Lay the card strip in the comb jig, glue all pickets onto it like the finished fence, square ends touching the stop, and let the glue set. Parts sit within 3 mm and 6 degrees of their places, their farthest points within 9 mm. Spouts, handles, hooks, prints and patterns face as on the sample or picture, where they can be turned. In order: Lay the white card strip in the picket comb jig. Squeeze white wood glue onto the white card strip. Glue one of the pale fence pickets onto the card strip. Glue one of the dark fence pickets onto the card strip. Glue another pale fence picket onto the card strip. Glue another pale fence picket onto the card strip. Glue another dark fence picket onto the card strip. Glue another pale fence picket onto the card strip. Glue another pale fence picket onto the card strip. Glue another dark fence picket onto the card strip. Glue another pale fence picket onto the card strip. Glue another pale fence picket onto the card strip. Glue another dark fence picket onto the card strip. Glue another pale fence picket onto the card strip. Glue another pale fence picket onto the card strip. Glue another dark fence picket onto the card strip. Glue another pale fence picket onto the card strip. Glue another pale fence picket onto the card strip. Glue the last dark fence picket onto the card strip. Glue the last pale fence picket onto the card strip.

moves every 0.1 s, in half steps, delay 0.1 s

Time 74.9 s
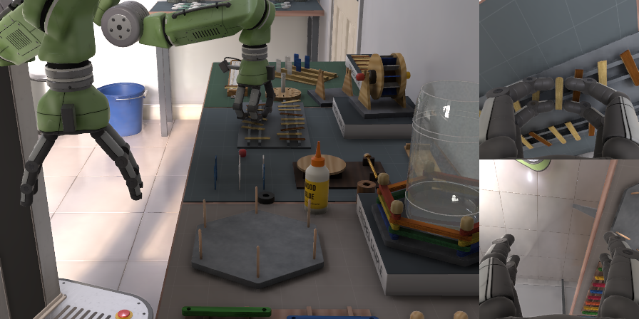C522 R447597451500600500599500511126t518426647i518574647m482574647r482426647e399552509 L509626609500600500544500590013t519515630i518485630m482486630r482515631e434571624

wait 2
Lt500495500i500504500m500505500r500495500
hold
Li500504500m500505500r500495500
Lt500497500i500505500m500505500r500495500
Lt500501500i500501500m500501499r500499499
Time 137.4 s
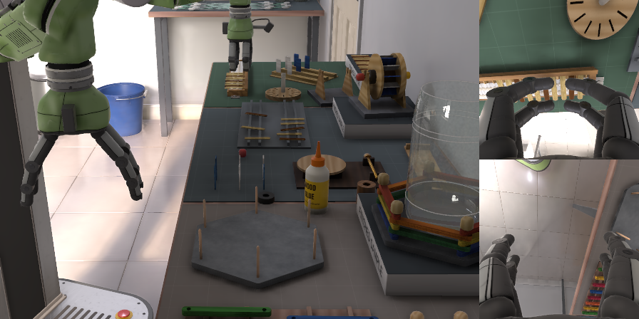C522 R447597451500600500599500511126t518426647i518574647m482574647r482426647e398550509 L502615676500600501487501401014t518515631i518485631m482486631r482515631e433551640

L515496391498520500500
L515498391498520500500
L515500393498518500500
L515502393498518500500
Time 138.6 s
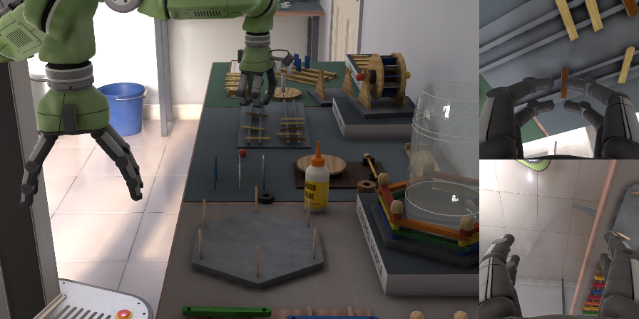C522 R447597451500600500599500511126t518426647i518574647m482574647r482426647e398550509 L511623616499600501457500410014t518515631i518485631m482486631r482515631e435552625

L500524496
L498514502
hold
hold
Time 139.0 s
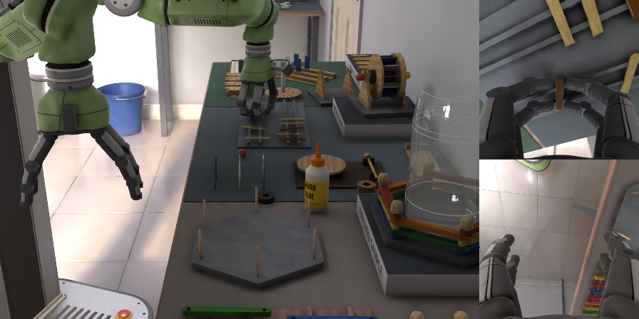C522 R447597451500600500599500511126t518426647i518574647m482574647r482426647e398550509 L511626616500600500457500410014t518515631i518485631m482486631r482515631e435554625

hold
Lt500494500i500505500m500505500r500495500
hold
Li500505500m500505500r500495500
Lt500496500i500505500m500505500r500495500
Lt500499498i500503498m500503498r500497498
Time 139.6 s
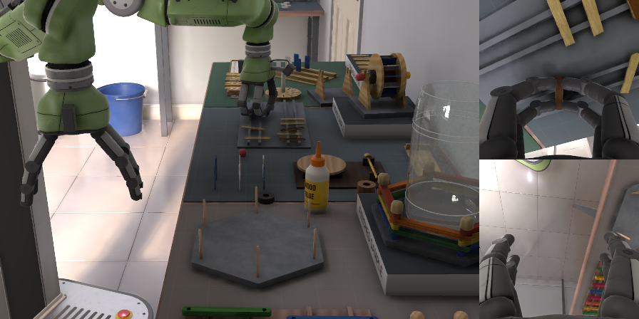C522 R447597451500600500599500511126t518426647i518574647m482574647r482426647e398550509 L511626616500600500457500410005t518510632i518489631m482490631r482511631e435554625

Lt500497497i500506496m500506496r500494496
L498496502
L498484502
Re502498500 L495468518500502500500i500505497e496504504
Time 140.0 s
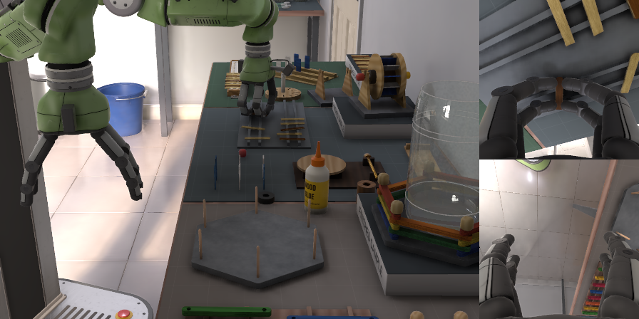C522 R447597451500600500599500511126t518426647i518574647m482574647r482426647e398550509 L511626616500600500457500410005t518511631i518490631m482490631r482511631e435553625

L493458545500508500500
L486458573500526500500
L482466595500552500500
L481478607500576500500
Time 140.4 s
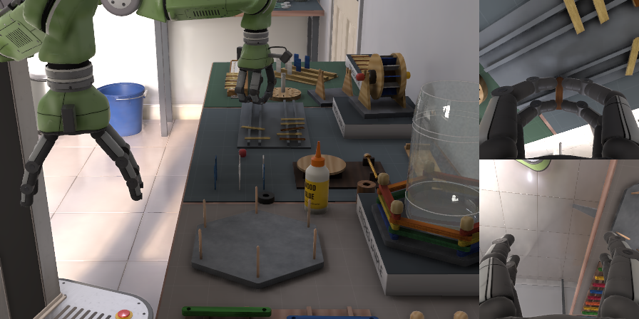C522 R447597451500600500599500511126t518426647i518574647m482574647r482426647e398550509 L510618626501600500446500416005t518511631i518490631m482490631r482511631e431553628

L481486609500594500500
L481490609502604500500
L481492609502606502500
L481494609502606500500
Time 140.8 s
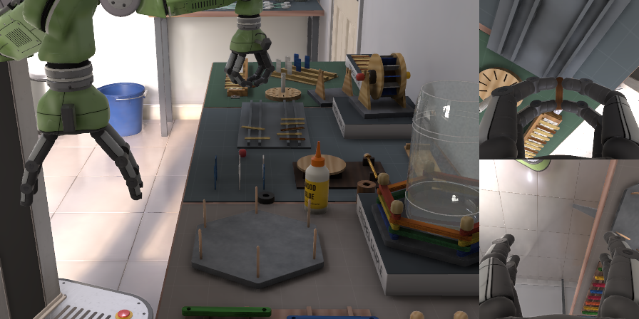C522 R447597451500600500599500511126t518426647i518574647m482574647r482426647e398550509 L506615649501600499405500468005t518511631i518490631m482490631r482511631e430556633

L481496607502606500500
L481498607502606500500
L483498609502606500500
L481500609502608500500
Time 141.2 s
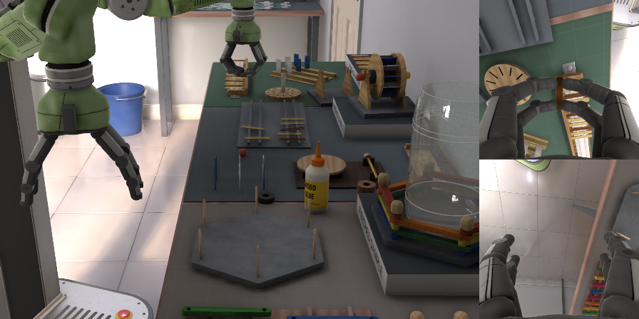C522 R447597451500600500599500511126t518426647i518574647m482574647r482426647e398550509 L502614671500600499409501542005t518511631i518490631m482490631r482511631e433559640

L481502607502608500500
L481502609502606500500
L481504611502602500500
L481506607502586500500
